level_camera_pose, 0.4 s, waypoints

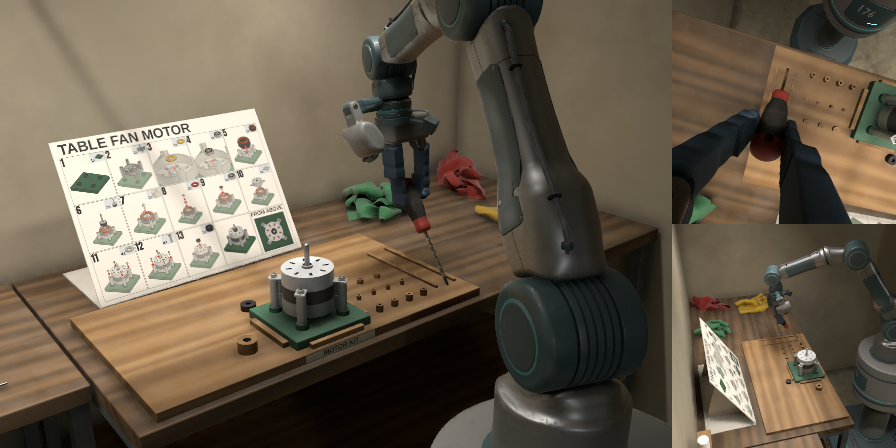R 107 428 1269, 9 99 -12, -82 0 -58, 32. Base. Camera 579, -1 35 94, 100 2 0
R527607567509599488418500442032 B500500500

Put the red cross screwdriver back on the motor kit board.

R519623578503600496418500442022
